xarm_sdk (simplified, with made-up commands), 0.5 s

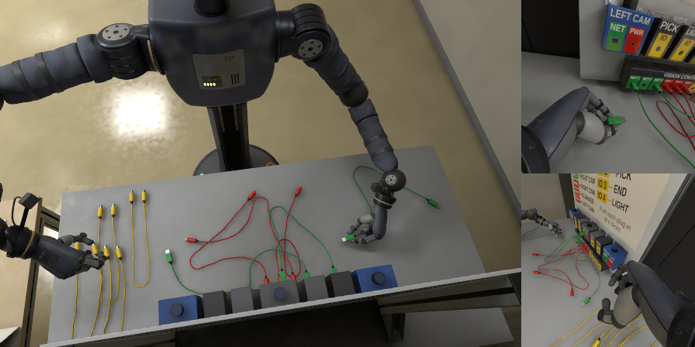R 491 -351 294, -29 37 -88, 78 62 0, 14, tips 17 26 106, 18 68 107, 6 43 74, -10 40 66, -22 40 59. L 505 352 41, 14 -72 -68, -98 -19 0, 4, tips 15 -32 124, 16 -58 126, 7 -44 67, -10 -40 59, -21 -40 53. Base. Camera 709 10 1108, -40 7 -91, 15 99 1
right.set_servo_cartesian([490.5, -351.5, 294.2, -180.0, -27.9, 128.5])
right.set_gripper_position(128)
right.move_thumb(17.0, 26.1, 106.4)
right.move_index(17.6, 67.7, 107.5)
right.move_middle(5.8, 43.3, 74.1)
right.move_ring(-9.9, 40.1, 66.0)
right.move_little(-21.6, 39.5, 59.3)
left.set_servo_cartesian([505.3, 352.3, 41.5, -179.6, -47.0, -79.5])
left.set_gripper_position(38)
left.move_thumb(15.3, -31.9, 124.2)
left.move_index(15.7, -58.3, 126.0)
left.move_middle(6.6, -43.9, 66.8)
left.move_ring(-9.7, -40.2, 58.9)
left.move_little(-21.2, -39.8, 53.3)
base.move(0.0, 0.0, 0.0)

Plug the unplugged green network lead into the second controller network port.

right.set_servo_cartesian([490.6, -351.6, 294.0, -180.0, -27.9, 128.5])
right.set_gripper_position(131)
right.move_thumb(17.0, 25.9, 106.2)
right.move_index(17.0, 68.3, 107.1)
right.move_middle(5.7, 43.4, 74.3)
right.move_ring(-9.9, 40.4, 66.0)
right.move_little(-21.4, 39.5, 59.0)
left.set_servo_cartesian([505.4, 352.6, 59.3, -179.7, -47.0, -79.6])
left.set_gripper_position(5)
left.move_thumb(16.2, -40.1, 122.1)
left.move_index(16.9, -49.5, 123.4)
left.move_middle(6.7, -45.0, 64.0)
left.move_ring(-9.8, -41.0, 57.4)
left.move_little(-21.1, -40.7, 52.0)
base.move(-0.2, 0.0, 0.0)
